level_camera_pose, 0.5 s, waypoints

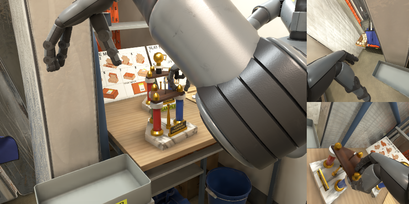R 99 313 916, 0 100 2, -92 0 40, 31, tips 16 23 123, 26 70 125, 6 70 124, -13 40 66. L -138 101 477, 1 100 1, 100 -1 1, 96, tips 17 13 122, 29 -106 123, 6 -107 125, -18 -107 121. Base. Camera 509, -1 38 93, 100 3 0
R525578479500600502408500540031t500500500i500500500m500500500r500500500 L466525369501600501600499501096t500500500i500500500m500500500r500500500 B500500500

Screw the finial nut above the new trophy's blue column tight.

R525578479500600501405500468031
